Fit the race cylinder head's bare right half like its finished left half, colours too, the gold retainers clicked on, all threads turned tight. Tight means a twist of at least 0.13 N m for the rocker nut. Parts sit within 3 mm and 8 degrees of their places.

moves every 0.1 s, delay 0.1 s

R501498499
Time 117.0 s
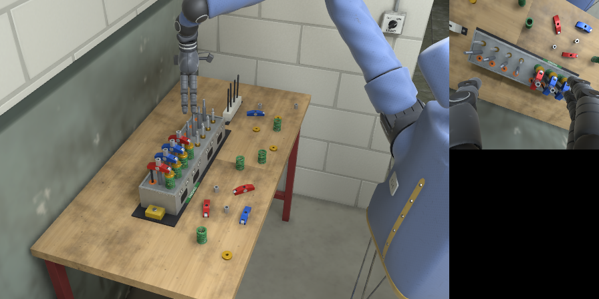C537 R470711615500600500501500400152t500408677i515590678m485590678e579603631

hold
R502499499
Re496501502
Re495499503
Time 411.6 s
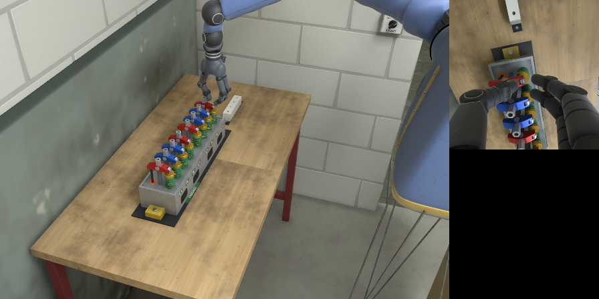C537 R490739658500600500583500444020t500479676i515522678m485522678e591616675

R480500492t500498501
R480500503t500496502e481501486
R487500512t500494502
R496499518t500493502
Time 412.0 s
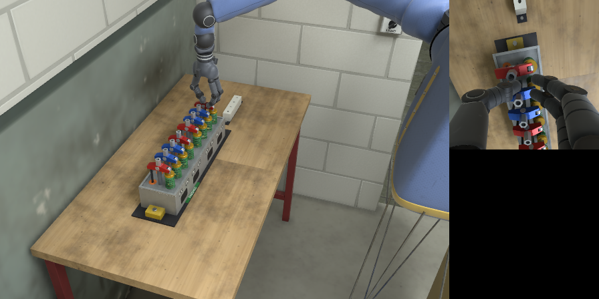C537 R482740655501600500583500445017t500483675i515522678m485522678e584616670

R506499519t500494502
R515498517
R519498507
R520498495t500503499
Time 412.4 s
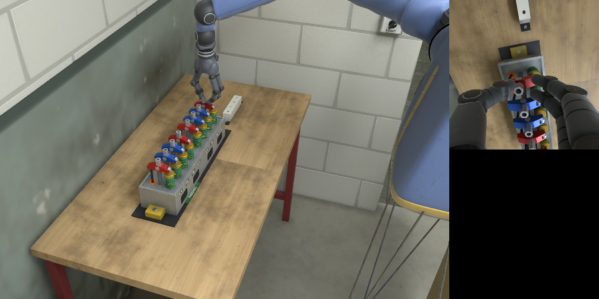C537 R484740664500600500583500445027t500473678i515522678m485522678e586616671

R515499485t500504499
R507499479t500505499
R496499477t500505499
R484499481
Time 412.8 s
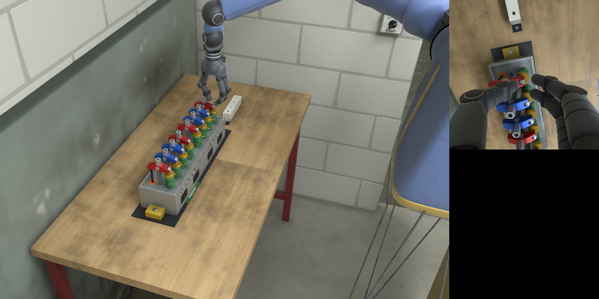C537 R490740658500600500583500444020t500479676i515522678m485522678e591616674

R479500492
R480500503t500495501
R485499514t500494501
R490499523t500493501
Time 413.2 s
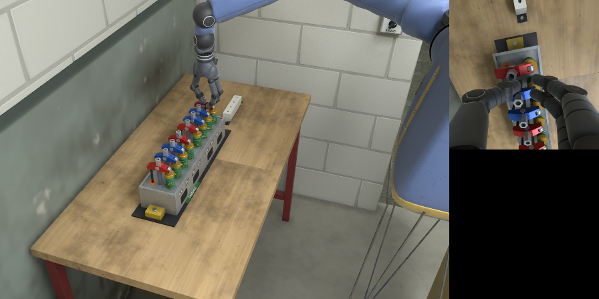C537 R481740656501600500584499445018t500481676i515522678m485522678e584617670

R495498522t500495501
R499498510
Rt500501500
hold
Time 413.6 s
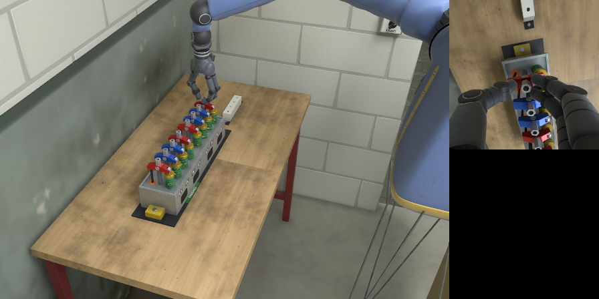C537 R479740664501600500583499445024t500475677i515522678m485522678e583618669

hold
Rt500501500
hold
R500499499
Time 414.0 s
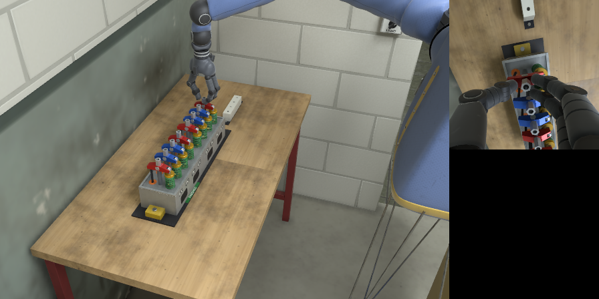C537 R479740663500600500583500445023t500477676i515522678m485522678e582618669

hold
hold
hold
R512498500
R523498501e516499512
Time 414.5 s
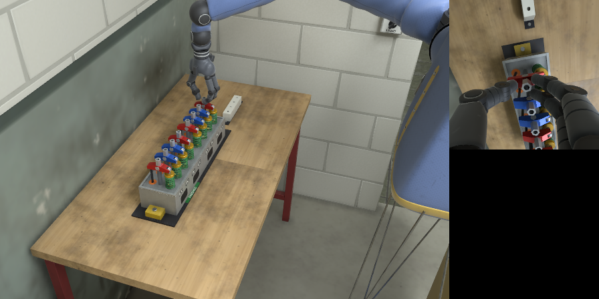C537 R479740663500600500583500445022t500477676i515522678m485522678e582618668

R526498498e518498513
R521498491e512499508
R512498482t500504499
R503498476t500505499
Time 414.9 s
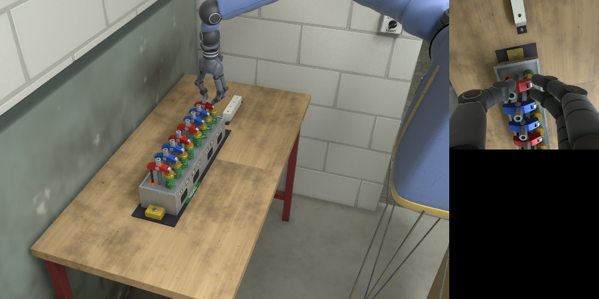C537 R488740663500600500583500445026t500474677i515522678m485522678e590616674

R491498477t500504499
R482500484
R479501496t500497501
R482500507t500495502
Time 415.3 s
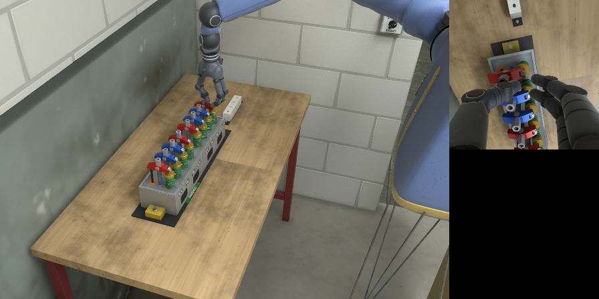C537 R486740655500600501583500445017t500482675i515522678m485522678e587616672

R490500516t500493502
R500499519t500493502
R510499518t500495501
R516498513
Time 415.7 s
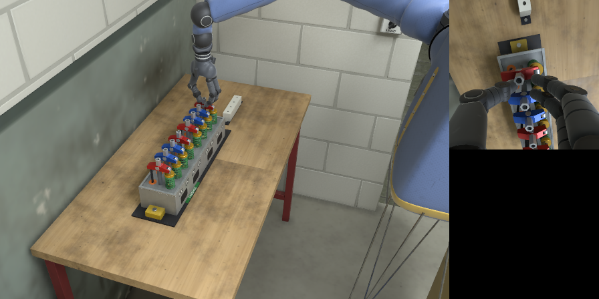C537 R480740659501600500584500445022t500477677i515522678m485522678e584617669

R519498502
R519497494t500503499
R515498496t500504499
R509498502t500505499
